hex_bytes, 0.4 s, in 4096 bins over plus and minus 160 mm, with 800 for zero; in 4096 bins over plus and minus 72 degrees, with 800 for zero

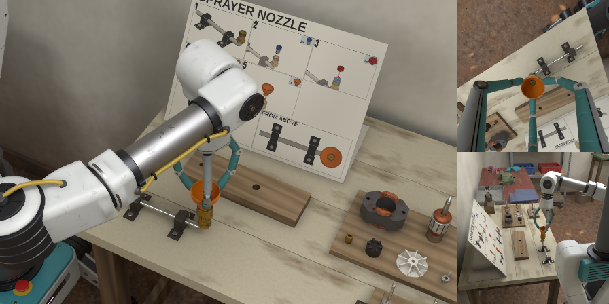R 3 991 836, 1 100 2, -6 -2 100, 46, tips 0 -29 198, 25 15 198, -26 15 198. Camera 1123, 3 73 69, 100 -5 0

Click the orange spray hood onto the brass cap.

80A80486C800800800D2680080080080F80C80F800800800
